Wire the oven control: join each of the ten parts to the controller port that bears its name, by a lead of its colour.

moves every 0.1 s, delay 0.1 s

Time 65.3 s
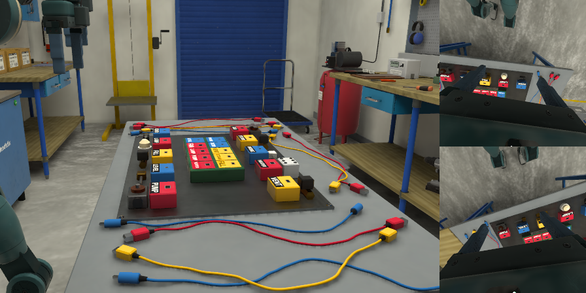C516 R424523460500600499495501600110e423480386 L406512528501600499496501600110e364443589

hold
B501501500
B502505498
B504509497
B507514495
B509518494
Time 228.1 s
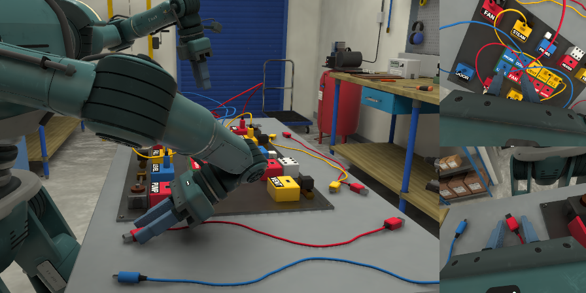C516 R467585403417553481477500597026e478522357 L491540525522597510544499410036e423506566

hold
hold
hold
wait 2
R500495500501507496500
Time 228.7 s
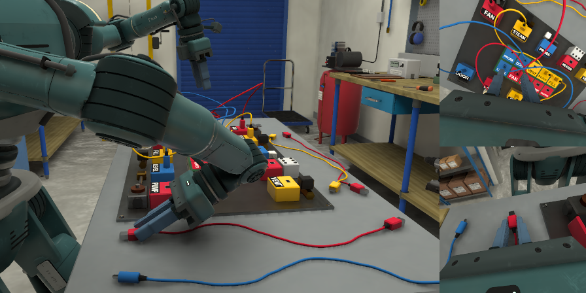C516 R467585403417553481477500597018e478522357 L491540525522597510544499410036e423506566

R500490500501515493500
R500488500501518492500
R500488501501518492500
R501486502500517492500
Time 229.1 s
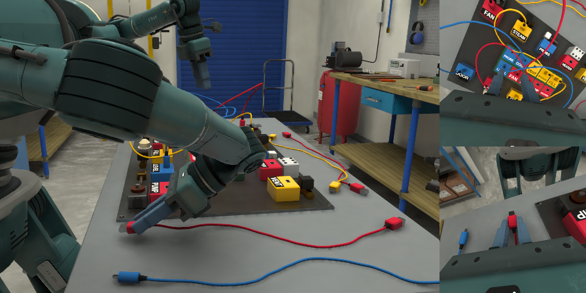C516 R467581403422563501502500600018e474516344 L491540525522597510544499410036e423506566

R501485501499517492500e488480473
R500484501498518492500
R500483502498518492500
R501482503498517492500
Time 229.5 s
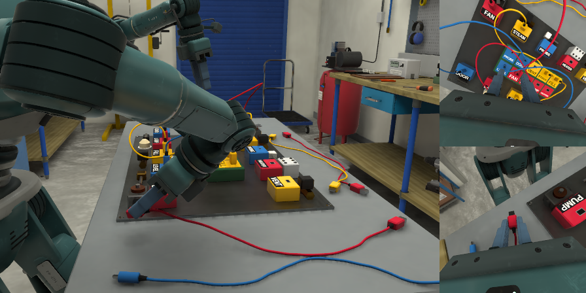C516 R467574404434572520529500596018e469508333 L491540525522597510544499410036e423506566

R501481503497517493500
R501481504496517493500
R501481505496517493500
R501481505496517493500
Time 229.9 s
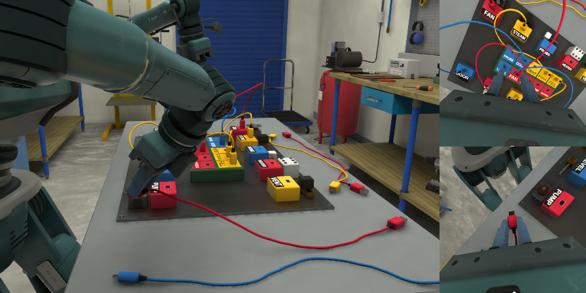C516 R467565406450581531553500585018e462500325 L491540525522597510544499410036e423506566

R502482506495517494500e489477492
R502482507494517494500
R502483507494517494500
R502483508494517495500
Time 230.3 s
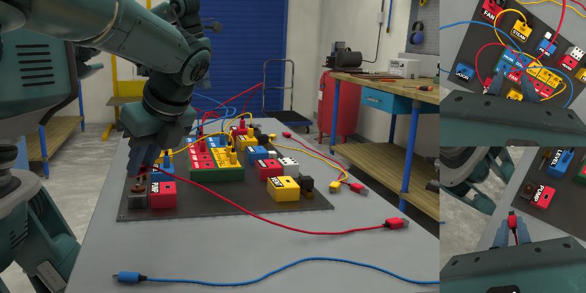C516 R468557409467588535573500568018e458490323 L491540525522597510544499410036e423506566

R502483509494517495500
R502484510493517495500
R503484511493518496500
R503485512493518497500e499470518
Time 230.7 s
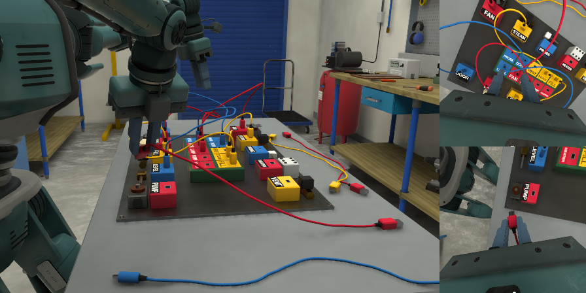C516 R469551413481592533587500550018e457482325 L491540525522597510544499410036e423506566

R503486512492517497500
R503487514492517497500
R504488515492517498500
R504489516492518499500
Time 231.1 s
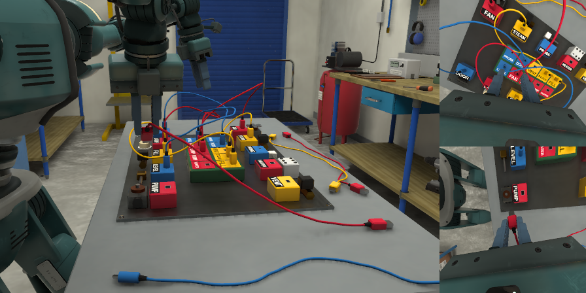C516 R471545419493597525597500525018e457469335 L491540525522597510544499410036e423506566

R504491515493517499500
R502495510495510499500
hold
hold
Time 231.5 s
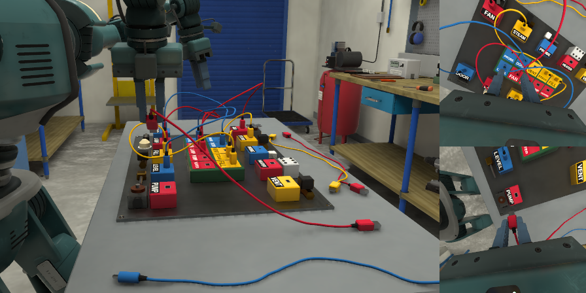C516 R472541424499599517600500506018e457460347 L491540525522597510544499410036e423506566

hold
hold
hold
hold
R502498508497507500500
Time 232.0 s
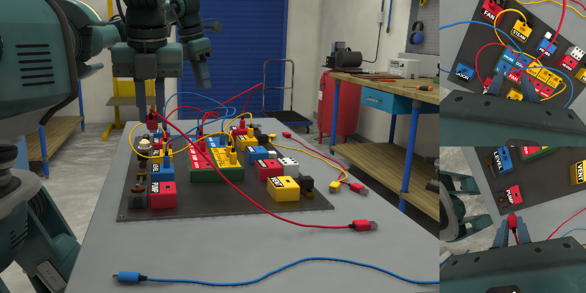C516 R472541424499599517600500506018e457460346 L491540525522597510544499410036e423506566

R504496516493515501500
R504498520491517501500
R504502519491517501500
R504506517492517501500
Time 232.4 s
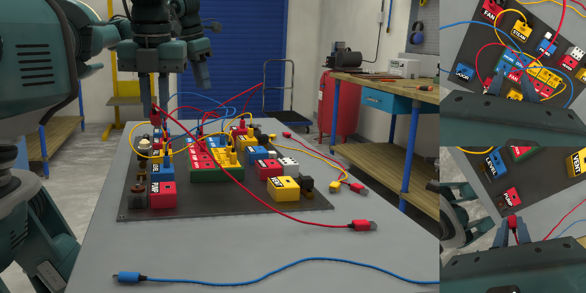C516 R474541430500600507599501485018e459455362 L491540525522597510544499410036e423506566

R504509516493518502500e502496538
R504512514492518503500
R503515511492517503500
R502518508493517503500
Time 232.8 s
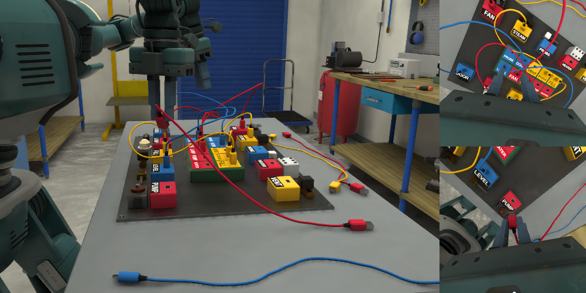C516 R476545437497600495591500459018e460455378 L491540525522597510544499410036e423506566

R502519506493517504500
R501518504493517505500
R501518503494517505500
R501517502494517505500e513520510
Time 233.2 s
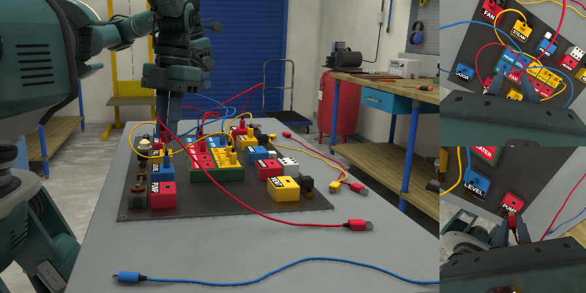C516 R476553439488598486577500436018e464461388 L491540525522597510544499410036e423506566

R501516501494517506500e516524504
R501514500495517507500e516525500
R500513500495517507500e515524498
R500512500496517507500e515526495
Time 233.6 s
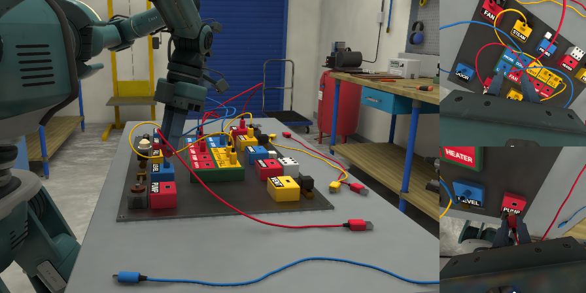C516 R477560440474595483557501418018e471472388 L491540525522597510544499410036e423506566

R500511500496517507500e513524494
R500509499496517507500
R500508499497517508500
R500507500498517508500
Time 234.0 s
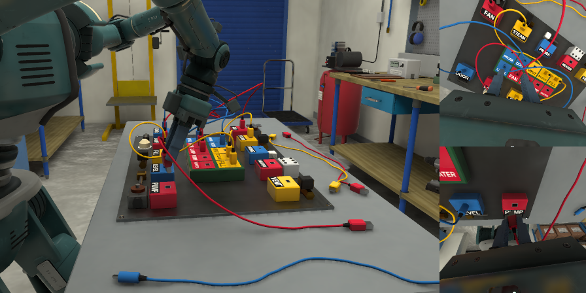C516 R477565439460590486534500406018e475481386 L491540525522597510544499410036e423506566

R500505500498516508500
R500503499499510505500
hold
hold
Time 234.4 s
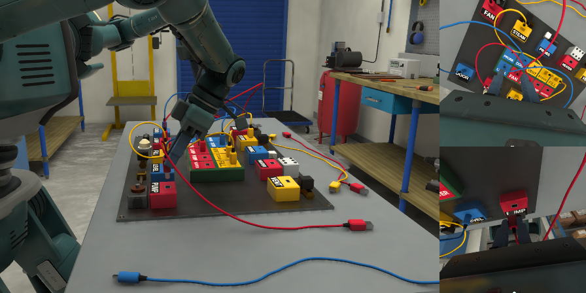C516 R477567439449586493515501401018e477484384 L491540525522597510544499410036e423506566

hold
hold
R500505496499500500500
R501509493
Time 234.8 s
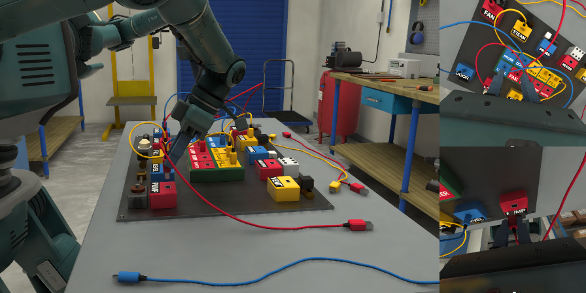C516 R477568439450586492515500401018e477484384 L491540525522597510544499410036e423506566

R501509495
R500508498e503508497
R500511500e504513497
R501513500e503512498
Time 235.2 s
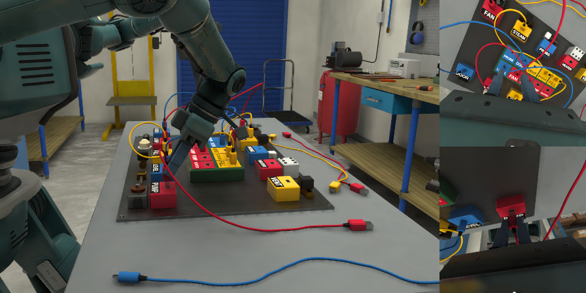C516 R477572437450586492515500401018e478488382 L491540525522597510544499410036e423506566

R500510501e502509500
hold
hold
hold
R499510501
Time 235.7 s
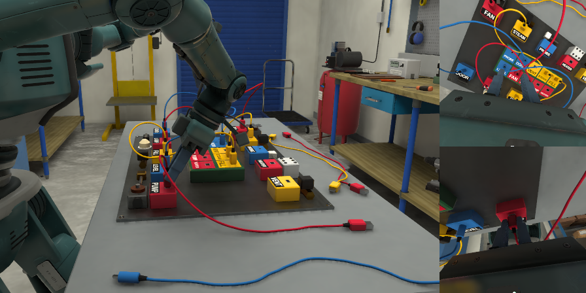C516 R477574437449586492515499401018e479490382 L490540525522597510544499410036e423506566

R499516501
R499515501
hold
hold
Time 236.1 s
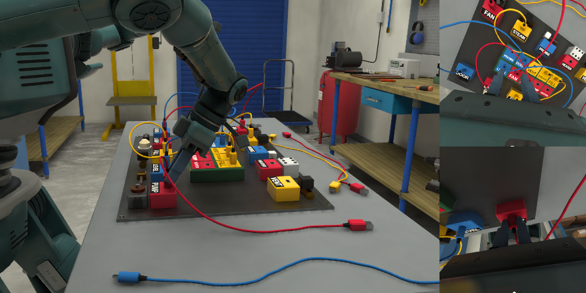C516 R477574437448585492515499401018e479491383 L490539525522597510544499410036e423506566

hold
hold
R499507500
R499500500
R499498500
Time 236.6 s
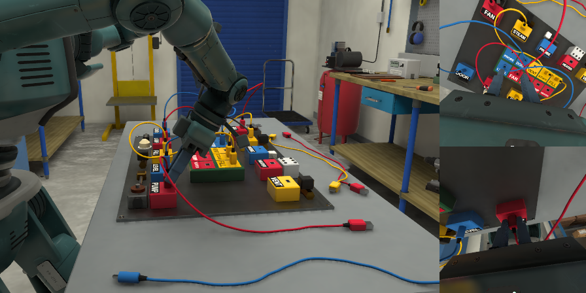C516 R477574437449585492515499401018e479491382 L491540525522597510544499410036e423506566

hold
hold
hold
R500498501500500500510
R500498501500500500507
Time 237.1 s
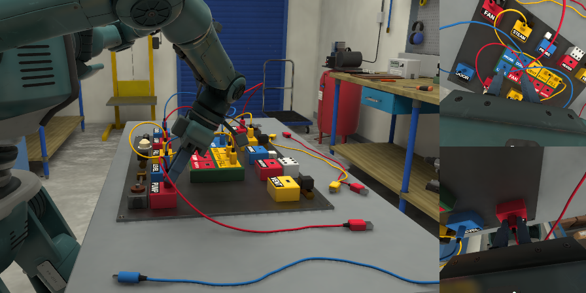C516 R477574437450586492515500401018e479490382 L491540525522597510544499410036e423506566

R500499500
hold
R500498500 L502500498
R500484500 L509497487502502498500
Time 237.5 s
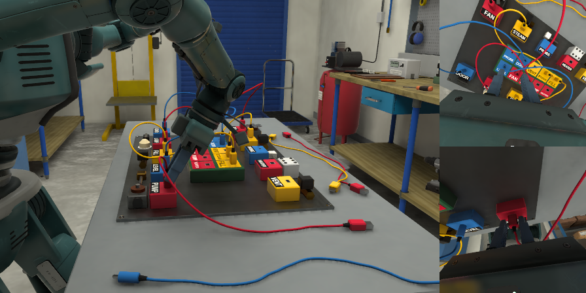C516 R477574437450586492515500401025e478489382 L491540525522597510544499410036e424506566

R500468499 L517494474503503495500
R501457498500500496500 L524493464503504493500
R500450497501500491500 L527493459503504493500
R499447494502500490500 L528494457503504493500e554502480
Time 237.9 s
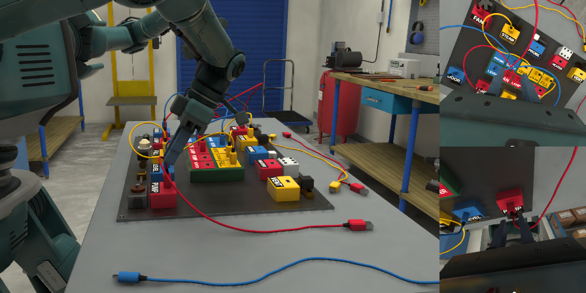C516 R477559437454588492515499401025e474477378 L499537513530595512539500408036e443509562

R500449489502500490500 L529495456503504493500e551500476
R500454479501499490500 L529496456502504493500e548500472
R499461468501499490511 L529497456502504493500e544500470
R498472458502499489500 L529498456502504493500e538493468
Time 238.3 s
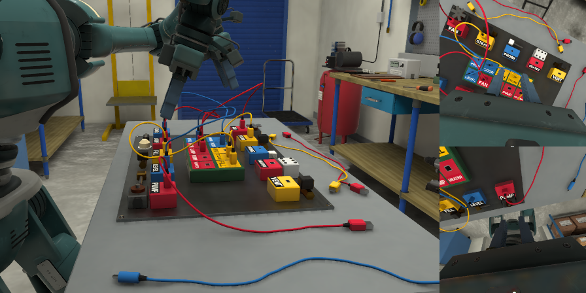C516 R477537430469595495516500401025e464461365 L512535493540591514534500406036e464509549

R497484451502499489500 L529500456502504493500e534490467
R497493447501499490500e468489450 L529502457502504493500
R498498446501499490500e467495450 L529503457502504493500
R497501447501499490500e466502450 L529504456502504493500
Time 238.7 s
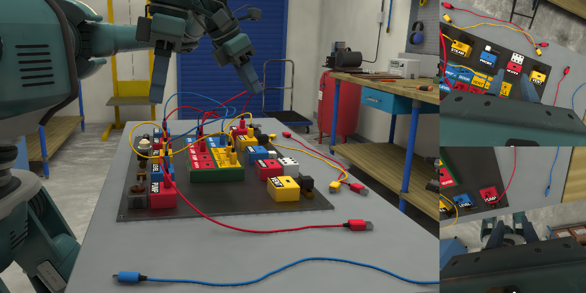C516 R475530411483599497517500401036e454456348 L523535476548586515529500404036e476506538

R497503446501498490500e463509450 L529505456501504492500
R498505446501498490500e461516450 L529508457501504492500
R497505447502498490500e461529447 L528509457501505493500
R497506447502498490500e460544446 L528512457502505493500
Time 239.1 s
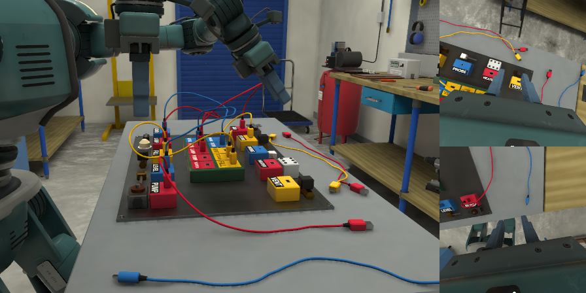C516 R474532385501600500520500402036e433464319 L537538454560579514523500403036e488507517

R498506446502498490500e458556450 L528514458502504493500
R498507446501498490500e455562458 L528517459501504493500
R497507446501498490500e450566467 L527520460500504492500
R497507446501497490500 L526525462500504492500
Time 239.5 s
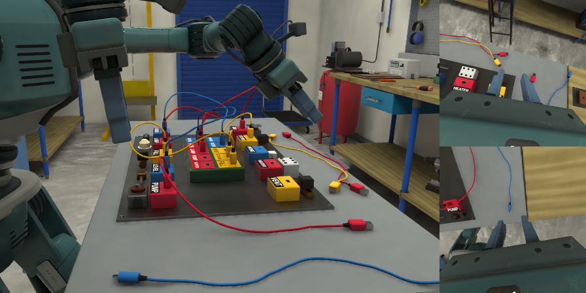C516 R472535361516599505523501403036e412491300 L550544435568572512517501401036e492510499

R497507445502497490500 L524529464501505493500
R497507446502497490500 L522534467501505493500
R496507449502497491500 L519539472500504493500
R497506455502496491500 L514542479500504493500e496518479
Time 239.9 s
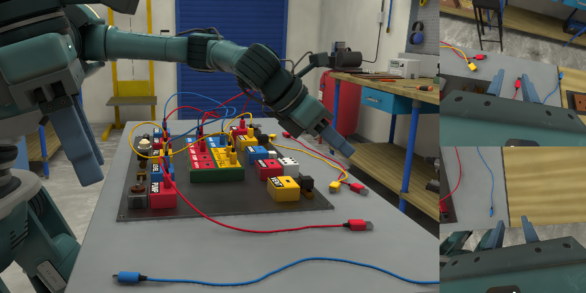C516 R471538338531594510528501404036e392518299 L560557419576564508510501401036e492518484

R498505463502496492500e476537512 L510543486500505493500e498509484
R498503478501498495500 L506537493500504493500e498502488
L503529498500504493500e499500493
L501516500e500499496
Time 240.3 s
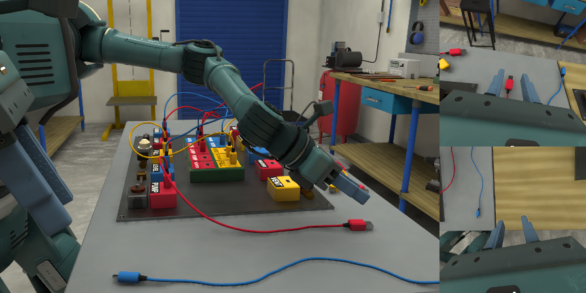C516 R470540326540590514533500406036e385528303 L564574414583555504504500400036e491520478

hold
L500501501
L500501501
hold
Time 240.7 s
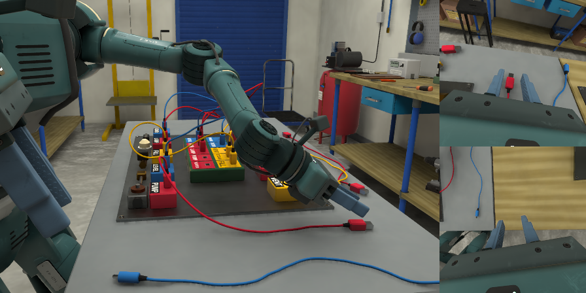C516 R470540326540591514533500405036e385528302 L564576414585553502503500400036e491520478

hold
hold
L499510500500500500493e499501496
L499519500e498502493
L499519500e498505493
